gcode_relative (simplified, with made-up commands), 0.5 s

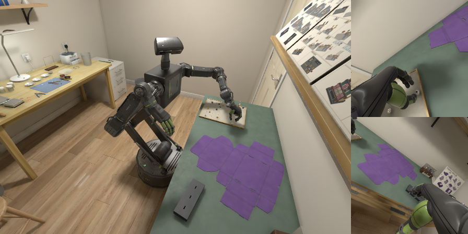R 256 -441 251, 0 0 -100, 100 0 0, 96, tips 15 -12 123, 21 106 124, 4 106 125, -13 107 122, -28 104 102. L 567 121 58, 1 1 -100, -96 -29 -1, 23, tips 15 -28 125, 24 -66 125, 7 -65 125, -10 -40 66, -21 -39 59. Base. Camera 588 -1036 835, -32 73 -60, 89 45 6

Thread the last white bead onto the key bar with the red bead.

T2 G91 G1 X-0.8 Y-0.4 Z-30.9 A0.0 B0.0 C0.0 S22.3
